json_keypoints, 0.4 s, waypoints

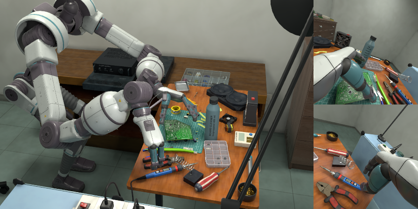R 748 -637 95, 0 -1 -100, 50 -87 1, 34, tips 22 31 153, 30 85 155, 6 86 154. L 783 -353 87, 29 -79 -54, -96 -27 -10, 119, tips 21 14 152, 30 -130 154, 6 -130 154. Camera 992 -1558 937, -21 82 -54, 97 23 -2
{"right": {"points": [747.6, -636.1, 215.1, 734.4, -613.2, 94.9, 761.5, -660.3, 95.3], "thumb": [21.7, 30.5, 153.3], "index": [29.6, 85.0, 154.7], "middle": [5.8, 85.5, 154.4]}, "left": {"points": [748.6, -258.2, 152.0, 716.5, -372.3, 80.0, 849.4, -334.2, 94.5], "thumb": [21.4, 13.6, 151.9], "index": [29.9, -129.6, 153.6], "middle": [5.8, -130.1, 154.5]}}

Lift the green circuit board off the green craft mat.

{"right": {"points": [762.4, -619.4, 154.3, 749.5, -596.7, 34.1, 776.3, -643.4, 34.4], "thumb": [21.6, 30.7, 153.3], "index": [29.6, 85.2, 154.7], "middle": [5.8, 86.0, 154.3]}, "left": {"points": [751.8, -273.4, 104.8, 719.7, -387.5, 32.9, 852.6, -349.4, 47.4], "thumb": [21.3, 13.5, 151.9], "index": [29.9, -129.5, 153.6], "middle": [5.8, -130.0, 154.5]}}
